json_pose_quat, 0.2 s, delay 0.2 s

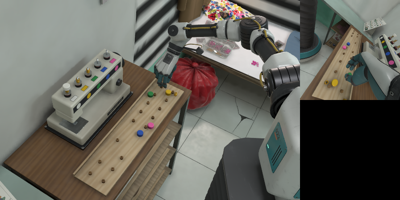R 294 -580 111, 0 0 -100, 57 82 0, 17, tips 15 31 124, 24 63 125, 6 63 125, -10 40 66, -22 39 59. Base. Camera 439 495 1207, -5 -66 -75, -100 0 7
{"arm": {"position": [0.294, -0.580, 0.111], "rotation": [0.002, 0.297, 0.955, 0.001], "gripper": 0.017, "thumb": [0.015, 0.031, 0.124], "index": [0.024, 0.063, 0.125], "middle": [0.006, 0.063, 0.125], "ring": [-0.010, 0.040, 0.066], "little": [-0.022, 0.039, 0.059]}, "base": [0.000, 0.000, 0.000]}

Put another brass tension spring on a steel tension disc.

{"arm": {"position": [0.243, -0.597, 0.067], "rotation": [0.001, 0.296, 0.955, 0.002], "thumb": [0.015, 0.032, 0.124], "index": [0.024, 0.062, 0.125], "middle": [0.006, 0.062, 0.125], "little": [-0.021, 0.039, 0.059]}}
